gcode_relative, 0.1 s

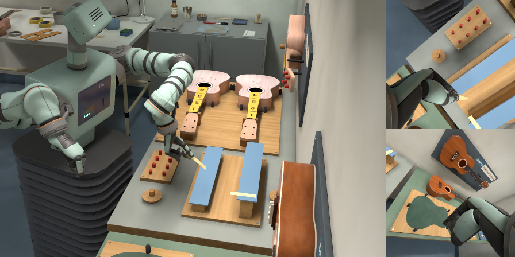R 381 -434 287, 0 1 -100, 97 -25 0, 0, tips 17 37 67, 15 39 104, 5 37 62. L 510 -69 172, 74 34 -57, 52 24 82, 0, tips 12 -34 105, 14 -43 106, 5 -37 58. Base. Camera 1031 -1133 934, -38 79 -49, 90 44 2

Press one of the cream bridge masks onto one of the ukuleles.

T2 G91 G1 X0.0 Y0.0 Z0.0 A0.0 B0.0 C0.0 S0.3
